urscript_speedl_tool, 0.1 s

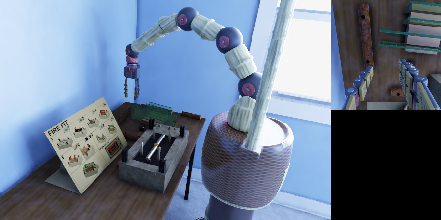R -167 594 1447, 0 100 -1, 96 0 -29, 54. Base. Camera 793, 3 43 90, 100 -8 0

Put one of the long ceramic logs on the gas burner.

speedl(in_tool([0.163, -0.135, 0.085, -0.02, -0.04, -0.04]), a=5)
rq_move(146)
set_base([0.000, 0.000, 0.00])
